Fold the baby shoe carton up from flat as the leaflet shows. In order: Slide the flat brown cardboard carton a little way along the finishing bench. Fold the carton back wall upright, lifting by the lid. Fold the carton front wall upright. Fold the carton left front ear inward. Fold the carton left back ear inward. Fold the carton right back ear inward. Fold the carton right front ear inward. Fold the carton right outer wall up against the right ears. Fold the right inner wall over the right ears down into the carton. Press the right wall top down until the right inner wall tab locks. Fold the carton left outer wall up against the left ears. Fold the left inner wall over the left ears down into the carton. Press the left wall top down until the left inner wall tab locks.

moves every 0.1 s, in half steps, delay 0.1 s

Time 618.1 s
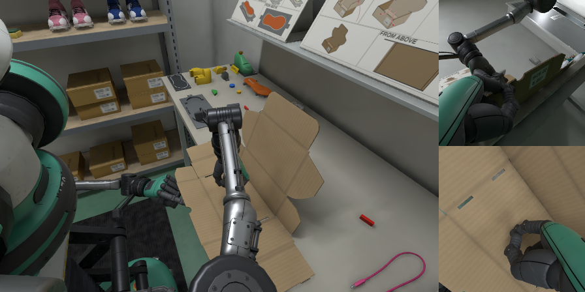C540 R494620347454580461568560543000t533578595i528608622m505540564r490537559l478538554e500575269 L469643355589540477469589534000t533422594i529398625m505459564r490462559l478462554e344619359

L522460511508490493500i500490495e501500507
L513480506i500488495e497500514
Ri503510496 L495514497495502502500i500489496e495498511
R499508497 L482540491489508508500i499489497e496498509
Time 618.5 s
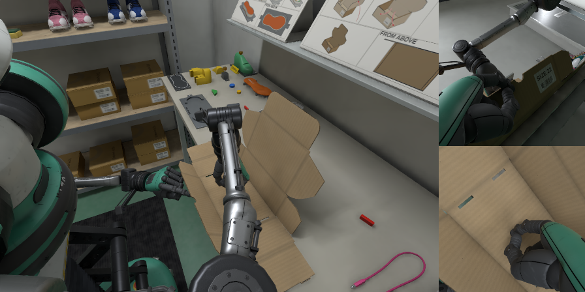C540 R494620347454580461568560543000t533578595i528609622m505540564r490537559l478538554e500575270 L472637357591537483471588536000t533422594i529394621m505459564r490462559l478462554e343619361

R499502497 L482544491490510511500i499490497
R503494499i502509496 L489536495494508508500i499492497
R507486504 L496520498i500496498
R523486511i500504498 L498508499499500502500i500498499
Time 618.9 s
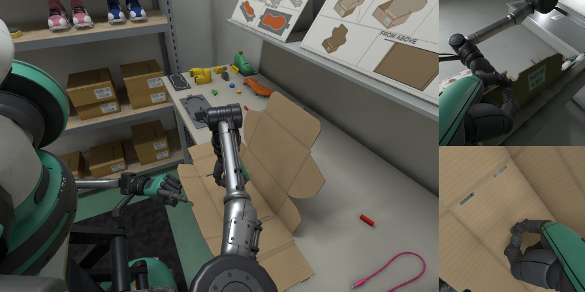C540 R495619347453579460567561542000t533578595i531617618m505540564r490537559l478538554e500575270 L469644355588541475468589532000t533422594i529383617m505459564r490462559l478462554e343619363

R544492519i499496502 Li500505503
R544498519i498493503 Li500506503
R526502510i498493503 Li500507503
R507502504i499496502 Li500503501
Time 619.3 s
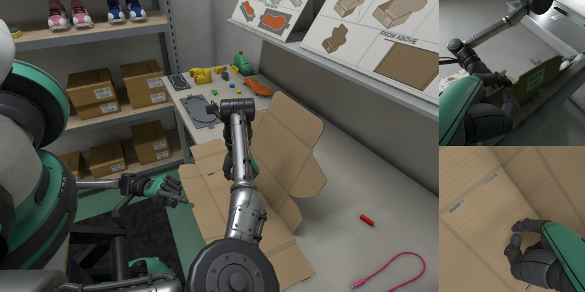C540 R501617350452578460567562542000t533578595i529613620m505541564r490537559l478538554e499573274 L468644355588541475467589532000t533422594i529387620m505459564r490462559l478462554e343619362

Ri500498501 Li500503501
Li500502501
Li500501501
hold
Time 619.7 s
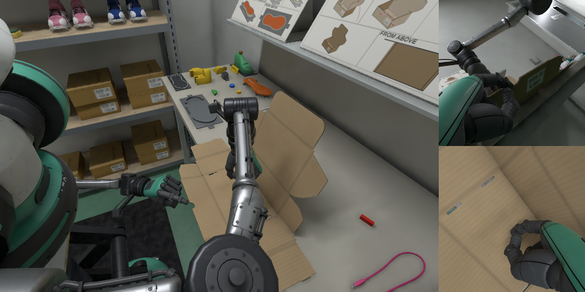C540 R502617350453578460567562542000t533578595i529610621m505541564r490537559l478538554e499573274 L468644355588541476467589532000t533422594i529390621m505459564r490462559l478462554e343619362

R505508503500502500500 L505502507500502500500
R515516510500504500500 L514502516500506500500
R518522513500506500500 L515504519
R511524510 L510504512
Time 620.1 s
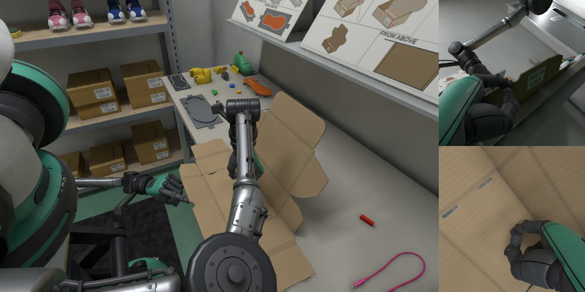C540 R504619351452578461568562540000t533578595i529610621m505541564r490537559l478538554e499574276 L471644357587541473468589533000t533422594i529390622m505459564r490462559l478462554e345620366

R503520504 L506490505502498496500
L513468504504494491500
Ri501504498 L522452509510490489500e503502495
R497514496i501505498 L528448516515488492500i500497499e503500504
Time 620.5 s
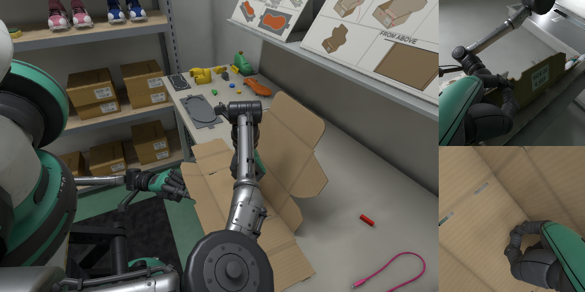C540 R505620352452580463569560540000t533578595i528606623m505541564r490537559l478538554e499574276 L473639359590538478471589535000t533422594i529394623m505459564r490462559l478462554e346621365

Ri501506498 L533452518520486496500e503502512
Ri502507498 L537458520522484500500i499495498e508504520
Ri502508498 L542466523524486501500i498495498e514508536
Ri502507497 L545472526525490503500i498494497e522506560
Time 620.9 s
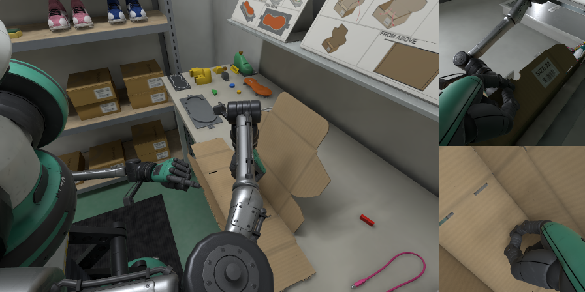C540 R505620352453580464570559541000t533578595i528606623m505541564r490537559l478538554e499574275 L481629364592539494468582548000t533422594i530394622m505459564r490462559l478462554e348622369

Ri502508497 L547480527526498506500i497493497e529500596
L544486528529506510500
Ri502508497 L544492528531512513500
Ri502508497 L544496528532514516500i498497499
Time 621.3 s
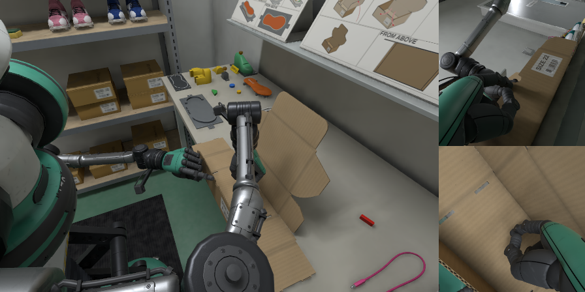C540 R505620352453580463569559541000t533578595i528608622m505541564r490537559l478538554e499574275 L489626369589545498466570563000t533422594i529389620m505459564r490462559l478462554e355619393

L543502526531514515500
Ri502509496 L538508523529512514500i499498499
L531514519523508511500i499498500
L523518516514504507500i500501501
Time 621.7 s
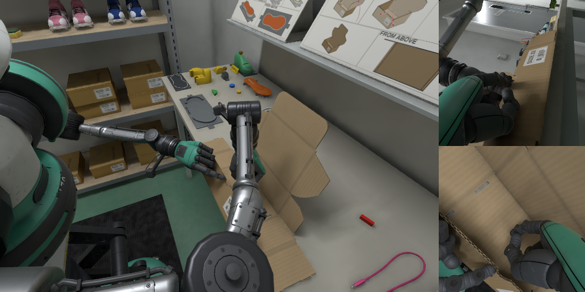C540 R505620352453580463569560541000t533578595i528608622m505541564r490537559l478538554e499574275 L496626374585553501467552579000t533422594i527385619m505459564r490462559l478462554e368606418

Ri502509496 L519522511
L516526508i501502501e512514493
Ri502509496 L513524506i501503502
Lt500502503i502504502
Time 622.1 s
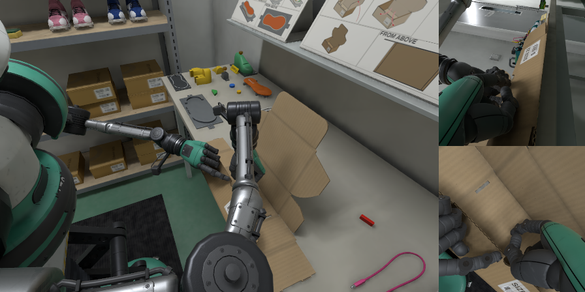C540 R504620352453580463569559541000t533578595i528610621m505541564r490537559l478538554e499574276 L498628375584554501467551580000t532419591i527384619m505459564r490462559l478462554e371607417

Ri503508497
Lt501504505
Lt501505506i502506502
L510516503t501506507i503506503
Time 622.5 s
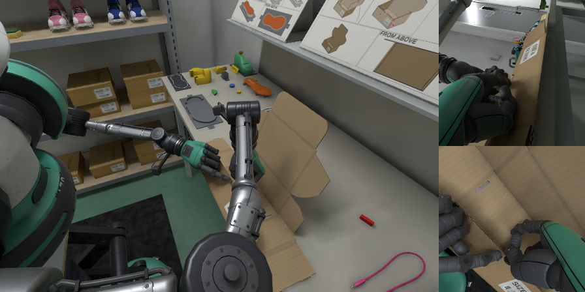C540 R504620352453580463569559540000t533578595i528610621m505541564r490537559l478538554e499574276 L498628375584554500467551580000t532419591i528385620m505459564r490462559l478462554e371608417

L512518503i503508503
L513522506t501507507i502508503
Ri503508497 L513522506t501507508
Li502508503
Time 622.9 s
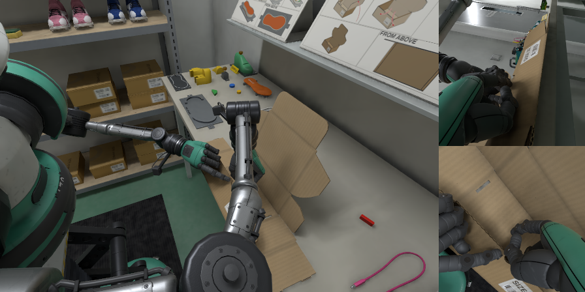C540 R504620352453580463570559540000t533578595i528611621m505541564r490537559l478538554e499574275 L498628375585553500468552579000t532420592i529387620m505459564r490462559l478462554e371608416

Ri504508496 L513522506t501508509i502509503
hold
Lt501509509i502510503
Li502510503
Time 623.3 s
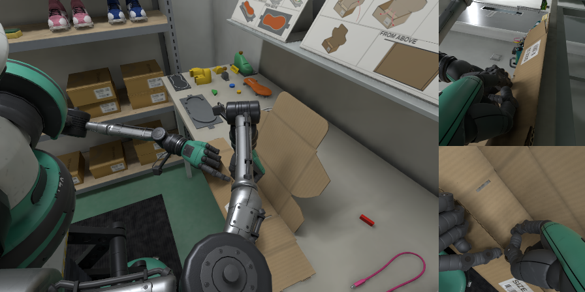C540 R504620352453580463570559540000t533578595i529611621m505541564r490537559l478538554e499574275 L499628375584553500468552579000t533420593i529388621m505459564r490462559l478462554e371608416

Ri504506497 Lt501509509i501511503
Lt501509509i501511503
Lt501510509
Li501511503
Ri503505497 Lt501510509
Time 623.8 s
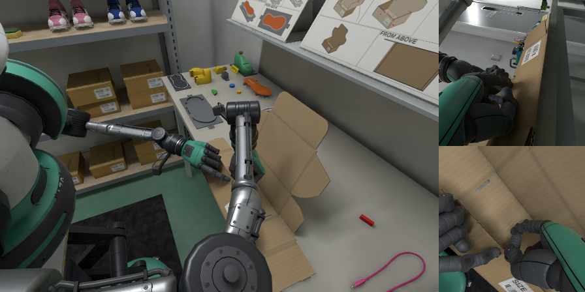C540 R504620352453580463570559540000t533578595i529611621m505541564r490537559l478538554e499574275 L499628375584553500468552579000t532421593i529390621m505459564r490462559l478462554e371608417

hold
Lt501510510i500510503
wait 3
Li500510503
hold
Ri502505499
hold
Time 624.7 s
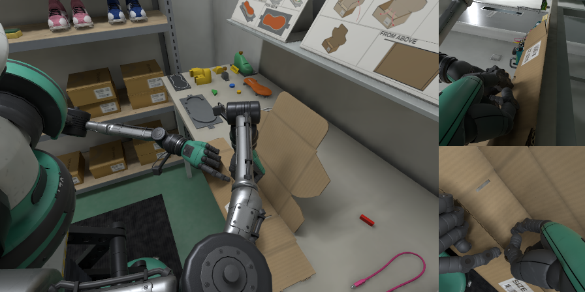C540 R504620352453580463570559540000t533578595i529611620m505541564r490537559l478538554e499574276 L499628375584554500468552579000t532422594i529391621m505459564r490462559l478462554e371608417

Ri502503499
Ri502504498
Ri502503498 Li499510504
hold
Lt502511510
Li500509503
Ri502503499
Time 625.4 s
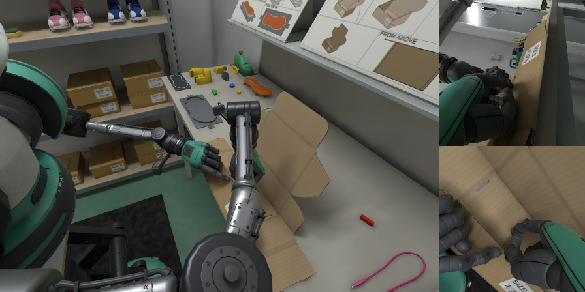C540 R504620352453580463570559540000t533578595i529611621m505541564r490537559l478538554e499574276 L499628375584553499468552579000t532422594i529391622m505459564r490462559l478462554e371608417

Li500508502
Lt502510509
Ri502502500
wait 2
Ri503504498
Lt502510508
Lt502509508
hold
Ri503503499 Li501508502
hold
Ri503504498
Ri502502499
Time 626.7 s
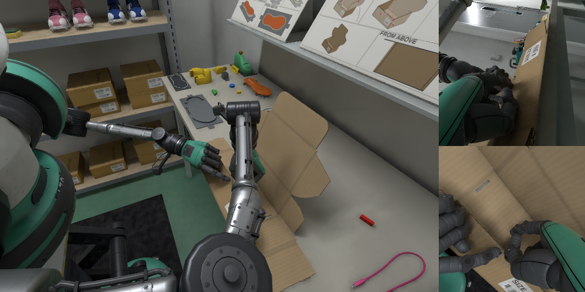C540 R505620352453580463570559540000t533578595i529610622m505541564r490537559l478538554e499574276 L499628375584554500468552579000t533422593i529390621m505459564r490462559l478462554e371608417

Lt502509508
Ri502503498 Li500508503
hold
Lt502508508
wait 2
Ri502502499 Li499508503
Lt501508508
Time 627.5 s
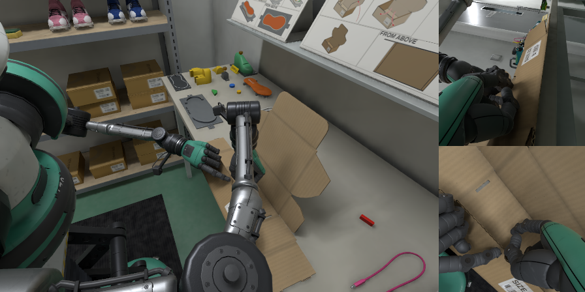C540 R505620352453580463570559540000t533578595i529610621m505541564r490537559l478538554e499574276 L499628375585553500468552579000t532421593i529390622m505459564r490462559l478462554e371608417

hold
hold
Ri502501500 L510524507
Lt502507507
Li500508502
hold
hold
Li500508502
hold
Li500509503
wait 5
Lt502507507
hold
Ri502501500
hold
hold
hold
Lt502506507
Li500510503
hold
hold
Lt502507507
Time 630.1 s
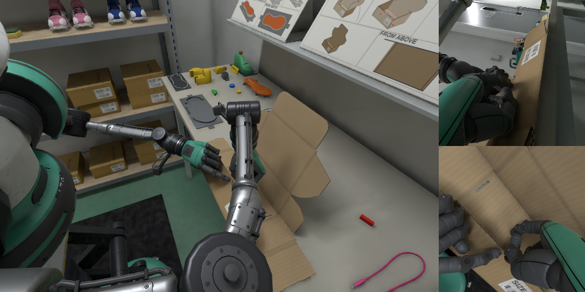C540 R505620352453580463570559540000t533578595i529610622m505541564r490537559l478538554e499574276 L499628375585553499468552579000t533421593i529390621m505459564r490462559l478462554e371608417

Li500510504
hold
Ri502502499
Li501509503
Li500510503
hold
Li500510503
Li500509503
Li500509502
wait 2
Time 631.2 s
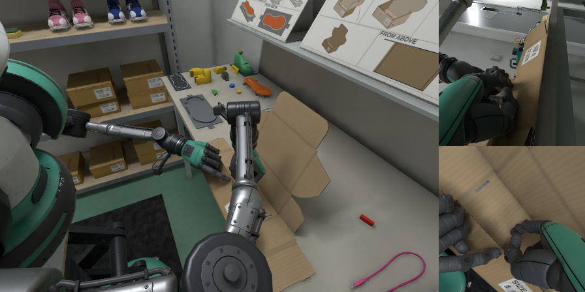C540 R505620352453580463570559540000t533578595i529610621m505541564r490537559l478538554e499574276 L499628375585553499468552579000t533421593i529390621m505459564r490462559l478462554e371609416

hold
hold
Li500509503
Ri502501499
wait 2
Lt501508507
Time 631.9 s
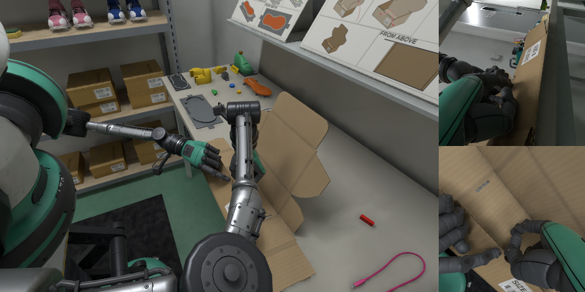C540 R505620352453580463570559540000t533578595i529610621m505541564r490537559l478538554e499574276 L499628375584553500468552579000t532421592i529390621m505459564r490462559l478462554e371608417

Ri502500500
hold
Lt502507507
hold
L503508504507504508500
Ri501499501 L490484497512512517500i500510503
L472466507517518524500t501506506
L453462524517522528500t500500501
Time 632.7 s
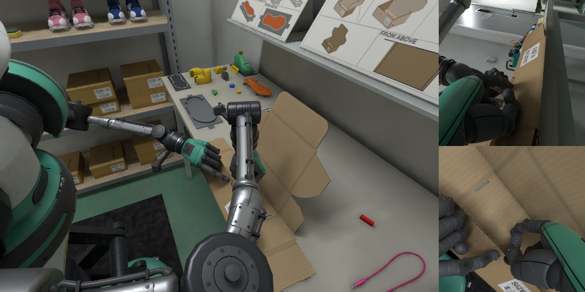C540 R505620352453580463570559540000t533578595i529608622m505541564r490537559l478538554e499574276 L497625374581559498469546583000t534427598i529394623m505459564r490462559l478462554e374596427

Ri501503499 L439468533517522528500t499496497i500504502
Ri501504499 L440478531515522525500t499495496i499503501
R495514497i502504499 L450488525512518521500t499496496i499502501
Ri502504499 L465496516508514515500i499500500
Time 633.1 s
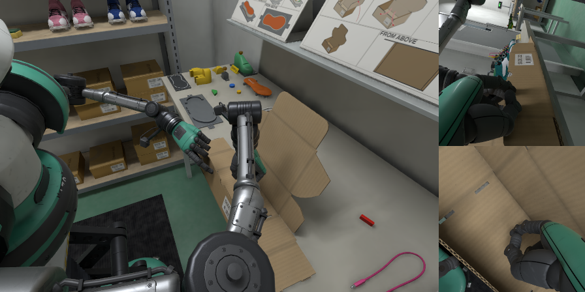C540 R505620352453580463570559540000t533578595i528608622m505541564r490537559l478538554e499574276 L485619381567574494475530592000t533423596i529400625m505459564r490462559l478462554e370580432

Ri502504498 L477500511505510512500i500492498
Ri502504498 L484502510503508508500i500491497
L487504509503506508500
Ri502505498 L485506508504506506500i500497498
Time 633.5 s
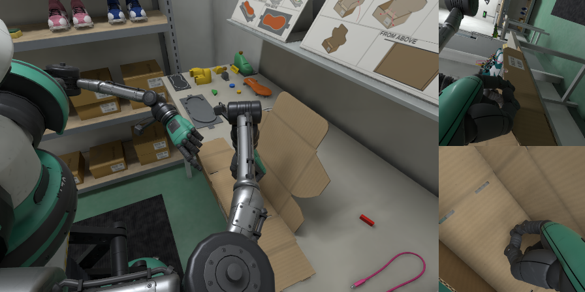C540 R505620352453580463570559540000t533578595i528608622m505541564r490537559l478538554e499574276 L481619383562578493478526594000t533422594i529392622m505459564r490462559l478462554e369576433

L487504509504504506500
Ri502506498 L487506509504506506500
L490506506504504506500
Ri502506497
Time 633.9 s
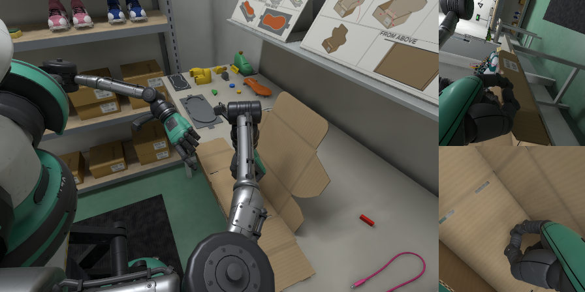C540 R505620352453580463570559540000t533578595i528608622m505541564r490537559l478538554e499574276 L477619384558581493481522596000t533422594i529391621m505459564r490462559l478462554e368573433

hold
hold
L488516521490492502500
Ri503507498 L472528540482486505500
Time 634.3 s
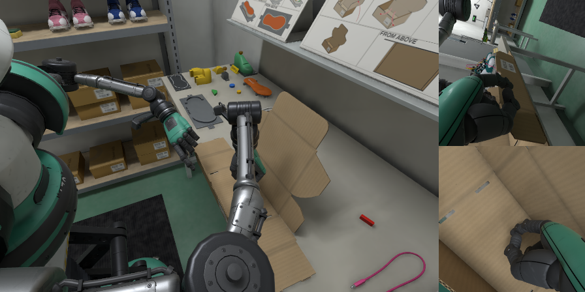C540 R505620352453580463569559540000t533578595i528609621m505541564r490537559l478538554e499574276 L477619385558581493481522596000t533422594i529391621m505459564r490462559l478462554e367571434

Re498502504 L468534551480482504500e488402503
L480526537486484502500
L490520524490488502500
Ri503507497 L492518512492492503500
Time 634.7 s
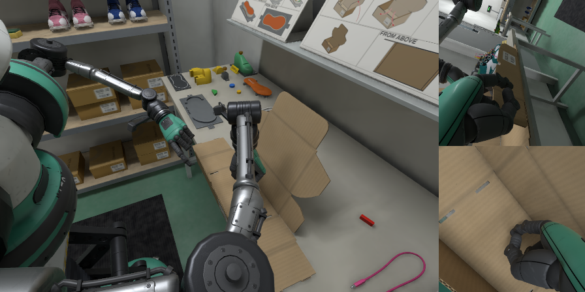C540 R505620352453580463570559540000t533578595i528609622m505541564r490537559l478538554e499574275 L472624392557581490470533590000t533422594i529391621m505459564r490462559l478462554e365557434

L495518511492492503500
L492516512492492503500
Ri503508496 L492516512492492503500
L493514510492492503500
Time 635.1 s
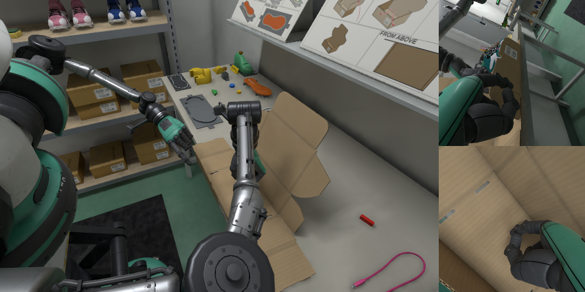C540 R505620352453580463570559540000t533578595i529609622m505541564r490537559l478538554e499574275 L469627395557582488464537585000t533422594i529391621m505459564r490462559l478462554e364557433

L495518506492492503500
L496520505494492504500
L496520503494492504500
L496520505494492504500e488514497
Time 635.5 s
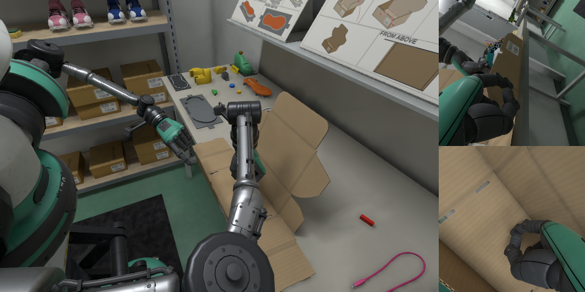C540 R505620352453580463569560540000t533578595i529609621m505541564r490537559l478538554e499574276 L468630396556582488458540581000t533422594i529391621m505459564r490462559l478462554e362560433

L496518505492492503500e487518496
L497518505492492503500e487518494
L496518503492492503500e487516496
Ri503508497 L503518508495494502500e493514496
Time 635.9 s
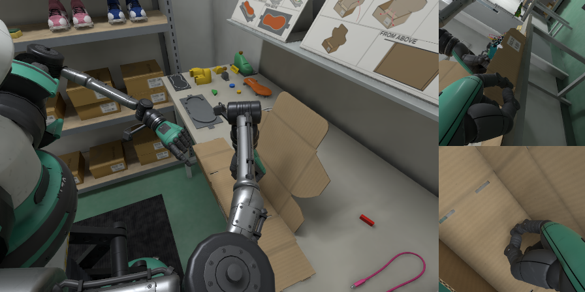C540 R505620352453580463569559540000t533578595i529609621m505541564r490537559l478538554e499574275 L467634396555582486453544577000t533422594i529391621m505459564r490462559l478462554e360564432

L515510519e506510501
Ri503509496 L528506525500502504500e529502510
L538502527502510510500e551486518
L549496524502516514500
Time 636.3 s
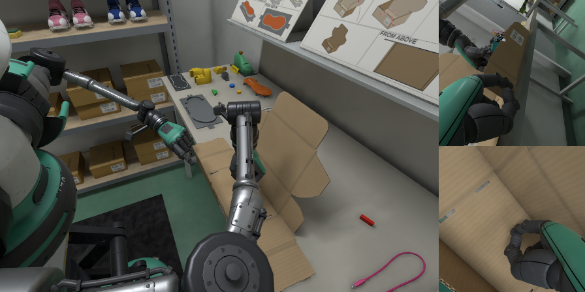C540 R505620352453580463570559540000t533578595i529609621m505541564r490537559l478538554e499574275 L471634400552584485453543577000t533422594i529391621m505459564r490462559l478462554e365564434

Ri504509496 L563490517503522517500
L568486507502524519500e601478516
L572478493501524521500i499500501e600486509
L564478478500520522500e590494502
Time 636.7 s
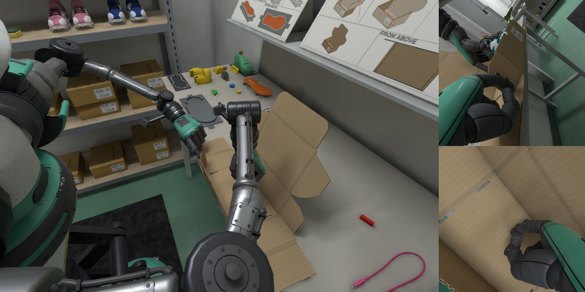C540 R505620352453580463570559540000t533578595i529609621m505541564r490537559l478538554e499574276 L482631402541589479460538584000t533422594i529392621m505459564r490462559l478462554e385560437

L553480464495514524500i499498500e580496497
L538492454491506527500e565506494
L526506446489504528500e553514492
L514518444488504525500e546522492
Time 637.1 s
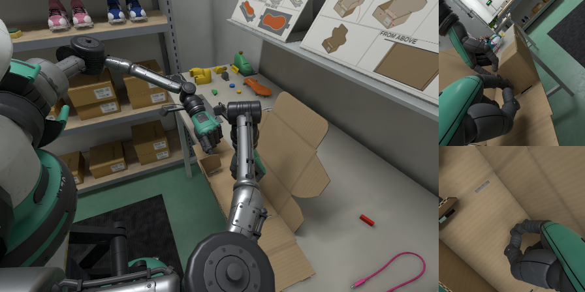C540 R505620352453580463569560540000t533578595i529609621m505541564r490537559l478538554e499574276 L491628394522594473461534586000t533422594i528392623m505459564r490462559l478462554e399561436

L501522447487508522500i500497499e537526492
Ri503510496 L492524456485514517500i500497498e529532492
L493522470480520508500i501497498e529540490
L499514488e514532494
